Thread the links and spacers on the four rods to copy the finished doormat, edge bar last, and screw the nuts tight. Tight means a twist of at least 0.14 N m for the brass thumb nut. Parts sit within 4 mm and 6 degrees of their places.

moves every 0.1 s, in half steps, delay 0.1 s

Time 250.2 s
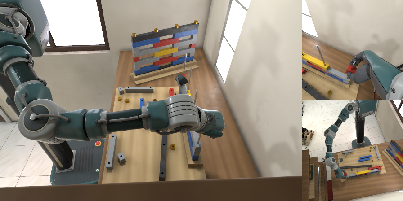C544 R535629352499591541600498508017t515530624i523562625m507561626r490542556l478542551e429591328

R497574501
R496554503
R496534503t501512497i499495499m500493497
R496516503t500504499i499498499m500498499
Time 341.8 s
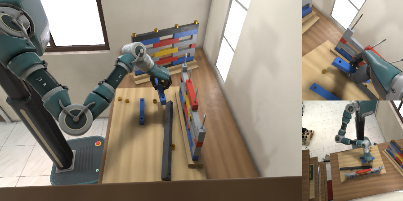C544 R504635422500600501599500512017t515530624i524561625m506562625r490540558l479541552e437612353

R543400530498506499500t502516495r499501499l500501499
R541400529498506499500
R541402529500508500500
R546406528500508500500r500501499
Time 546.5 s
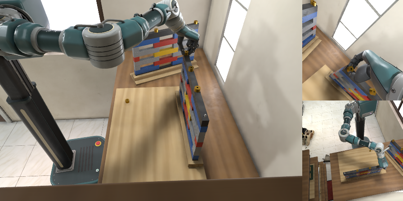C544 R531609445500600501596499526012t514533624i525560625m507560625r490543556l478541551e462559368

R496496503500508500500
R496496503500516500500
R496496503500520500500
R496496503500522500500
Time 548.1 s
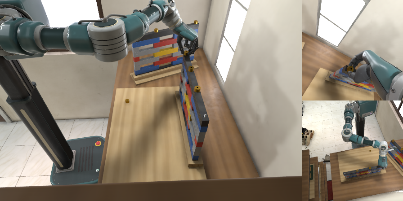C544 R531609445501600501600499490013t515533623i524561625m507560625r490543556l478541551e463559375

R496498503500536500500e505494532
R496498503500536500500
R496498503500536500500
R496498503500536500500
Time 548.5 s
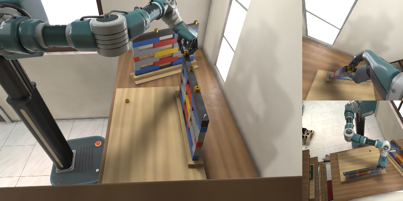C544 R531609446500600501594500467013t515533623i524561625m507560625r490543556l478541551e464558381

R496498503500524500500
hold
hold
Rt513529487m497483491
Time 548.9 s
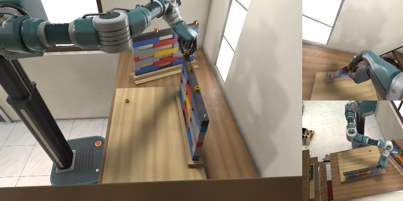C544 R531609445501600501589500455013t514533623i524561625m508560625r490543556l478541551e465558384

hold
R495496504500508500500m499487493
R497496505500516500500t510527488i497480492m502498499
R497498505500520500500t508525489i496475490m501506504
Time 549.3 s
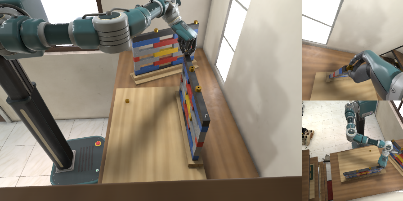C544 R530609445501600501588500452004t517537623i524566626m505546618r490543556l478541551e465558385

R498498504500518500500
Rt508523489i496476491
Rt508523489i497477492m501506505
R496500503500502500500i496475491m501507505
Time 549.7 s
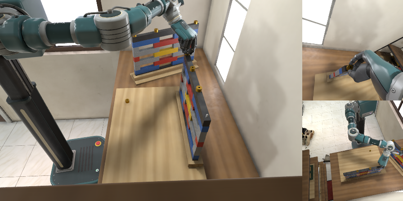C544 R531609445501600501583500444004t517537623i525566626m505547619r490543556l478541551e465558388

Ri494473489
hold
Rt506517493i495479493m500505503
R498496504t502506498i499492498m500502501
R496492503t500499500i501500500m500501500
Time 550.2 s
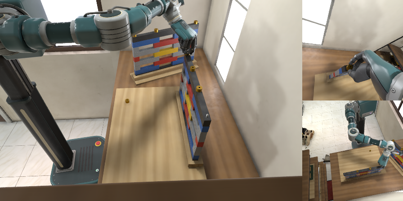C544 R531609445501600501583500444005t517537623i525567627m505548620r490543556l478541551e465558388

R496488503i501501500m500502500
R496482503i500499500m500501500
R497480501t501500500i500500499m500501501
R497482501t500496500i500503499m500506501r500500501l500500501
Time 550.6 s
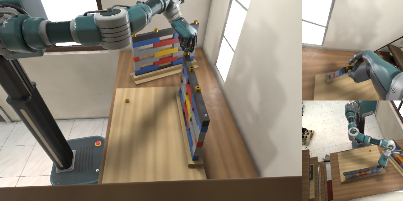C544 R530606446501600501583500444007t517536623i526568627m505549620r490543556l478541551e465557388

R498488499t499491501i499504499m501514503r500498504l500499503
Ri498500500m501515504r500499504l501497504
Rt499494502i498498500m501511504r500498506l501498505
Rt499497501
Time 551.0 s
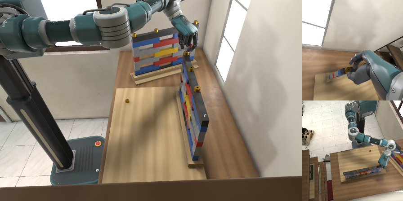C544 R531605446501600501582500443025t516528624i524569626m506565624r490541561l479539555e465556388

Rm500503501r500500504l500499502
Rr500500502l500500502
Rr500500502
Rr500500502
Rl500500502
R497500501
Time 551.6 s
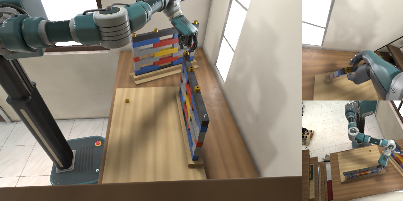C544 R531605446501600501582500443027t515526624i524569626m506568625r490540566l478539559e465556388

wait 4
R496494503t500497500i500502500m500502500
R496476503t500496500m500503500e501484507
R487460502t500497500e499474502
R453460499
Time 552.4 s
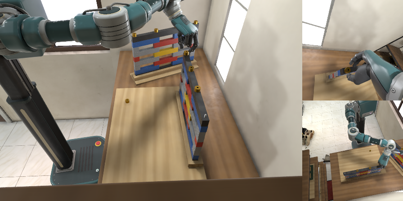C544 R531602446501600501582500443032t515523624i524570626m506570625r490541566l478539560e465553388

R415476497t500501500i500499500m500499500
R397494496500496500500
R402512496499492502500e495504456
R424526497499480502500e494506458
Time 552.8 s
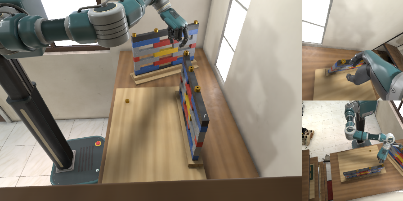C544 R514598445501600501584499445031t515524624i524570626m506570625r490541566l478539560e463553378

R445530497499468502500
R452540496499460502500
R447546496499460502500
R443550496500460500500
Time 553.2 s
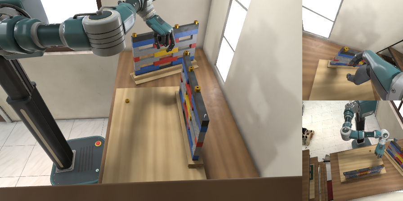C544 R503606444501600500594500465031t515524624i524569626m506569625r490541566l478539560e462556369

R443552496500460500500
R446552495500460500500
R446552495500460500500
R446550495500460500500e485518457
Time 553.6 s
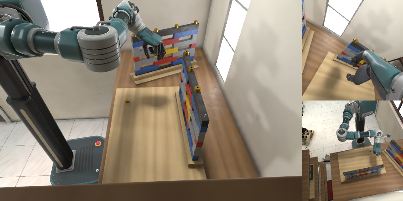C544 R492616442501600500600499493031t515524624i524569626m506569625r490541566l478539560e459561360

R446550495499460502500
R446550495500460500500
R444552494500460500500
R444552494500460500500
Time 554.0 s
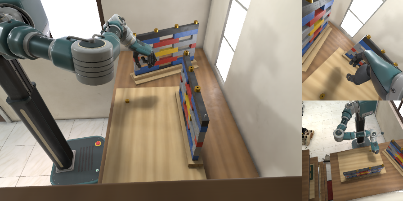C544 R481627441501600500598499522030t515524624i524569626m506569625r490541566l478539560e455566352

R446552495500460500500
R447550496502460501500
R448548494500460500500e479514468
R455544494500460500500
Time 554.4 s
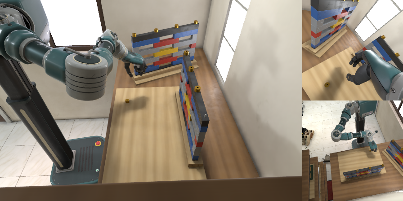C544 R470638440500600501587499549030t515524624i524569626m506569625r490541566l478539560e451571345

R465540497500460500500
R467546498499466502500
R467556498500474500500
R467576498500484500500
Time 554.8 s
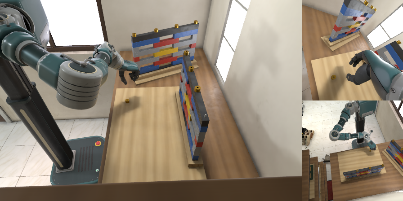C544 R463647439500600500572500570030t515524624i524569626m506569625r490541566l478539560e448574342

R471592498e491554504
R480584498e493548508
R491562500
R497534501
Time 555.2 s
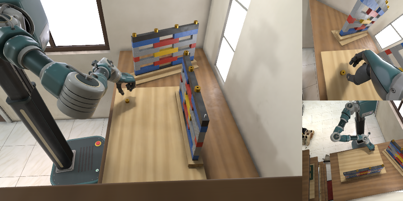C544 R458664438500600500568500573030t515524624i524569626m506569625r490541566l478539560e447584344

hold
hold
hold
hold
hold
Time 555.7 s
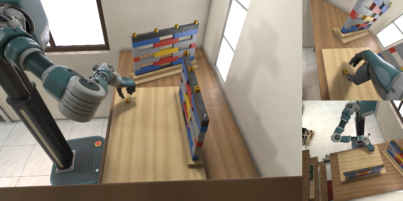C544 R459666438500600500568499573030t515524624i524569626m506569625r490541566l478539560e446585344

R499498502
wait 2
R499500502
hold
R497502501
R497514501
R496528503
R496538503
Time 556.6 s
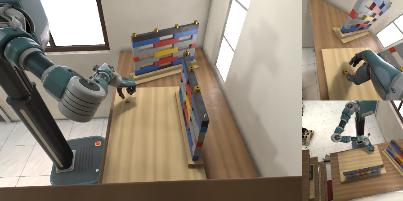C544 R459668438500600500568499573030t515524624i524569626m506569625r490541566l478539560e446587344

R497542501t500503500i500496500m500497500
R497534501t500505500i500493500m500495500
R497524501t500505500i500493500m500495500
Rt500504500i500493500m500495500
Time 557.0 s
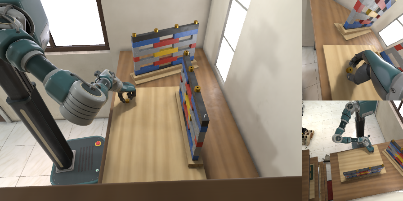C544 R458676438500600500568500573023t515527624i524564626m506566625r490541566l478539560e445591345

R499504502t500504500i500493500m500495500
Rt500499500i500493499m500495500
Ri499498499m500495500
R497498501t500503499i499496499m500499499
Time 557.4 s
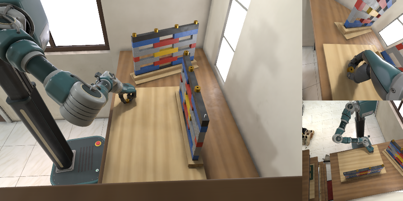C544 R459677439500600501568499573017t515528625i525559626m506560626r490541566l478539560e445592346

R497480501t501512497i499494498m500498498r500500499l501501499e506482497
R498458499t501518495i498491497m500495497r500500497l501500497e508468493
R507432492t502520494i498490496m499492497l501500497
R515416481r500500497l501500497
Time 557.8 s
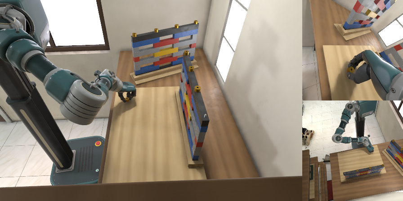C544 R459671438500600501568499573014t515530624i524558626m507560625r490541564l479539558e446586344

R533418457r500500497l501500497
R549430436i497490497
R559438423500498500500r499500497l500500498e460422439
R561440422t502513497i498492498m500495498l500500498e457424445
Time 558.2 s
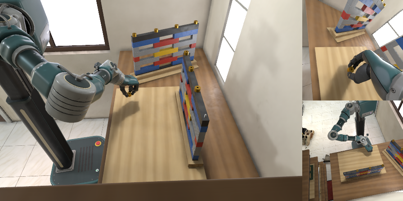C544 R467656428501600501568499573013t515530624i524558626m505559625r491540561l480539555e440572332

R561442422i499491497r500501497l500500498e456428451
R561442422499498502500l500501498
R561440419r500501498e449466460
R560442421e448480462
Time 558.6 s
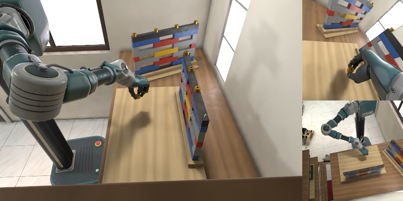C544 R480644411500600501567499574014t515530625i525558626m506559625r490541558l479540552e431560323

R558444420500498500500e456484471
R561442422t501513496r500501499l500501499e466482479
R560442421
R559440423
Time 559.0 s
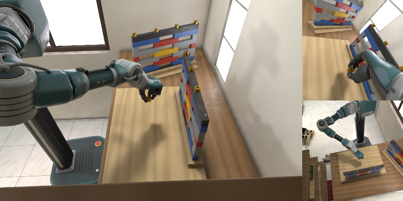C544 R493632394501600501567499575014t515530624i525558626m506559625r490542557l478541551e423557318

R560442421500498500500
R560440421
R560442421
R559442423498498499500r499501499l500501500
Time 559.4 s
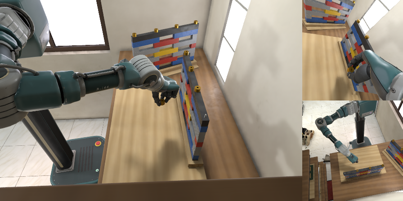C544 R505620377501600502566499575014t515530624i525558626m506559625r490542556l478541551e421556317

R559442423e520484513
R561442422498498499500t502515496i497491497
R565442424t502513497i497492497
R568448430499498502500t502515496i498491497
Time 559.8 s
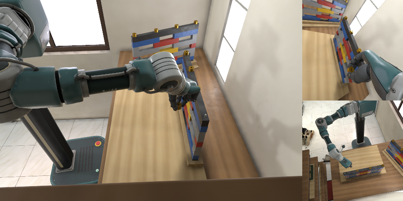C544 R519608360501600501565499576014t515530624i524558626m506559625r490543556l478542551e426553321

R575464448t502517495i498490496m500494497
R575482468t502518494i498489496m500493497
R557504488
R535514499
